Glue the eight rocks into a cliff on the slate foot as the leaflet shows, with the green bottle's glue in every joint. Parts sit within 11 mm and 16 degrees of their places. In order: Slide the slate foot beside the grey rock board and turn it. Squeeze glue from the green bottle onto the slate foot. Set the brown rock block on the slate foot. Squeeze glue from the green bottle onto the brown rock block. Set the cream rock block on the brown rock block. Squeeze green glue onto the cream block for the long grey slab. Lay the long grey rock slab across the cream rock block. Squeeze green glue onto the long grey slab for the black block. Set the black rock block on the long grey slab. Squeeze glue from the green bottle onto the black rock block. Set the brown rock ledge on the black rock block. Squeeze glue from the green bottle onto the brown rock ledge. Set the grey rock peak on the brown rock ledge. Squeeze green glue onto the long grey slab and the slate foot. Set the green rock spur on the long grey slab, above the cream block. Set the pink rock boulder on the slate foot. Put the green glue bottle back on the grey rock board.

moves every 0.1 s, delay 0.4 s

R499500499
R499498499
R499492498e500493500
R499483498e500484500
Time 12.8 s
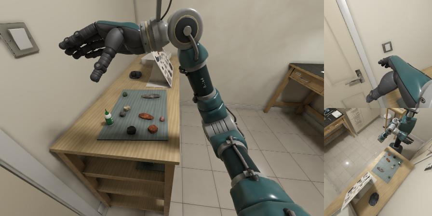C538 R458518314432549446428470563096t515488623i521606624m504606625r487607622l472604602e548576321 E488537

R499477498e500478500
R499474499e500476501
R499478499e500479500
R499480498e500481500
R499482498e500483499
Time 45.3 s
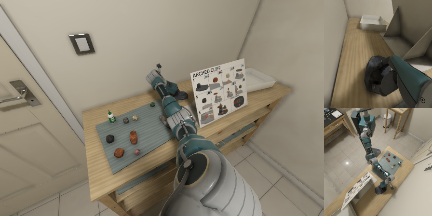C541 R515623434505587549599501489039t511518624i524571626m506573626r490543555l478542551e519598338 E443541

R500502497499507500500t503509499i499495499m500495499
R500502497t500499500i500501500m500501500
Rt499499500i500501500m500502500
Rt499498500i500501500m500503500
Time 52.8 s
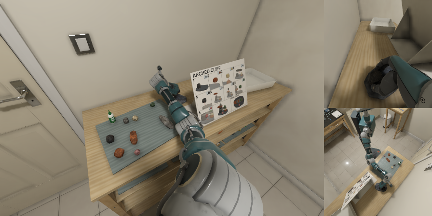C541 R516623434497585553600500506039t512517624i524571625m507571626r490543556l478542551e528603334 E443541

R499502497499515501500
R499502497500515501500
R498502497500514501500t512537489
R498502497499513501500
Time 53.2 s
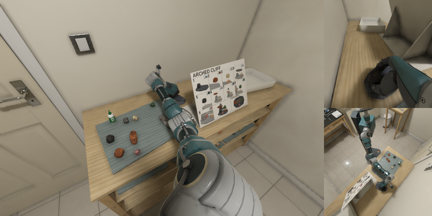C541 R515623434507585553599500487039t513517624i525571625m507571626r490543556l478542551e520600336 E443541

R499502497499511501500t509528493i497484496m499485495
R499502497500507501500t503510499i499495499m500495499
Rt499500500i500501500m500501500
Rt499499500i500501500m500501500
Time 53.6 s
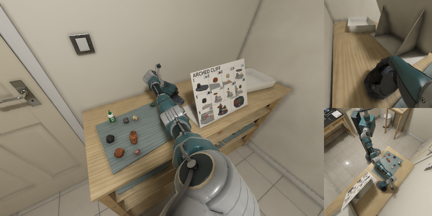C541 R515623433517585551595500468039t513517624i525571625m507571626r490543556l478542551e512594339 E443541

Rt500499500i500502500m500502500
Rt500498500i500502500m500502500
Rt500496500i499505500m500507500r500499501l500499501
Rt501492500i499511500m500511500r500497503
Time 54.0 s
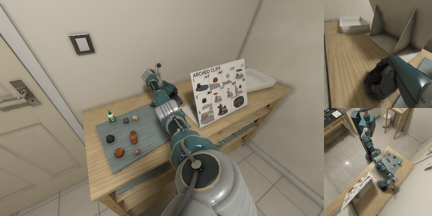C541 R515623433522585549591500459041t514516624i525572625m507572626r490543556l478542551e507588341 E443541

Rt501492500i499513500m499513500r500498506l500499504
Rt502495500i499508500m499508499l500499503
Rt501498500r500500503l501499506
Rr500500502
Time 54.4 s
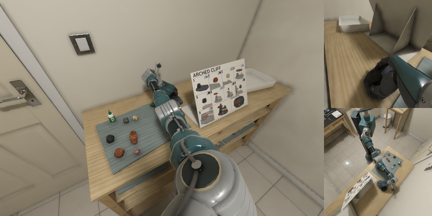C541 R515624433521585548591501459047t513513624i525576626m507575626r490542556l478541551e507588341 E443541

Rr500500502l500500503
Rr500500502l500500502
Rr500500502
Rr500500502
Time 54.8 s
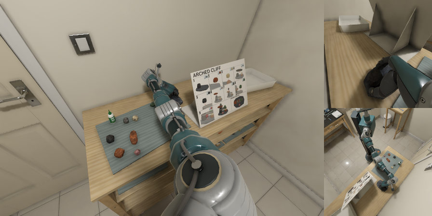C541 R515624433521585548591501459066t515506624i524588626m506587625r490540562l478540555e507588341 E443541

Rr500500502
hold
hold
R501498497
R502498497
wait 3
